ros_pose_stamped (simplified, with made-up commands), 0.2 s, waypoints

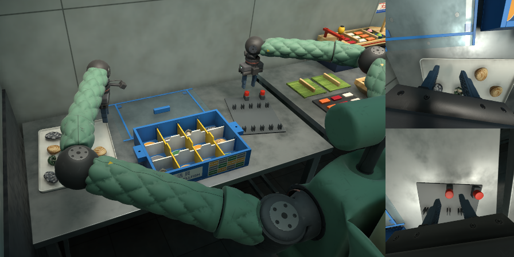R 882 -184 92, 0 0 -100, 0 -100 0, 44. L 855 532 105, 0 0 -100, -96 28 0, 49. Base. Camera -316 689 929, 71 -34 -61, -41 -91 4
right_pose: {position: {x: 0.8820, y: -0.1841, z: 0.0916}, orientation: {x: 1.000, y: 0.001, z: 0.001, w: 0.001}}
right_gripper: {position: 0.0438}
left_pose: {position: {x: 0.8554, y: 0.5320, z: 0.1052}, orientation: {x: 0.598, y: -0.801, z: 0.002, w: 0.002}}
left_gripper: {position: 0.0493}
base: {forward: 0.0000, left: 0.0000, turn_left: 0.000}

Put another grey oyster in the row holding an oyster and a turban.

right_pose: {position: {x: 0.8821, y: -0.1839, z: 0.0913}, orientation: {x: 1.000, y: 0.001, z: 0.000, w: 0.001}}
left_pose: {position: {x: 0.8801, y: 0.5838, z: 0.0915}, orientation: {x: 0.596, y: -0.803, z: 0.001, w: -0.002}}
